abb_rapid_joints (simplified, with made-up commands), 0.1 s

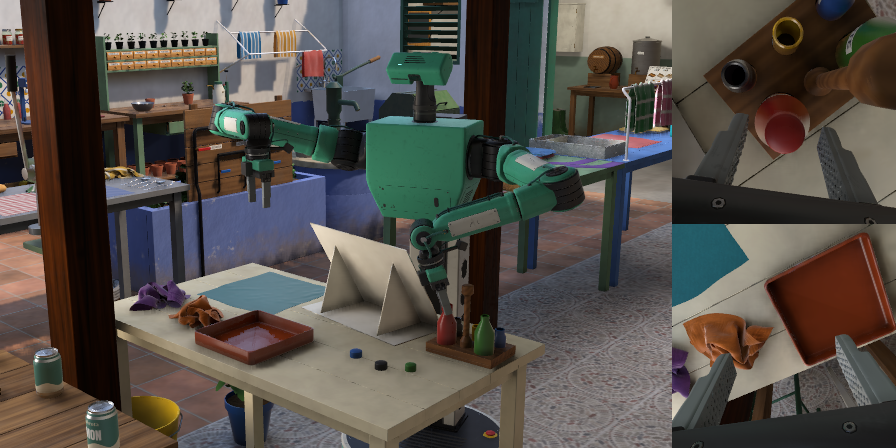R joints 118 57 -106 107 -73 93 -98, 544 -315 377, -1 0 -100, 56 83 0, 79. L joints 89 40 -109 109 86 -89 7, 501 222 127, -15 27 -95, 89 46 -1, 55. Torso joints 698. Base. Camera 2605 886 887, -88 -41 -24, -42 91 -1
T_ROB_R: MoveAbsJ [117.6,57.2,-105.8,106.5,-73.4,93.4,-98.5], v10, fine, tool0;
T_ROB_R: g_MoveTo 78.8;
T_ROB_L: MoveAbsJ [89.3,39.6,-109.3,108.5,85.6,-88.9,7.0], v10, fine, tool0;
T_ROB_L: g_MoveTo 55.0;
Set_torso [697.8];
Set_base [0.0,0.0,0.0];

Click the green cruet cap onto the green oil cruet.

T_ROB_L: MoveAbsJ [89.6,39.2,-108.9,108.3,86.0,-89.3,7.0], v20, fine, tool0;
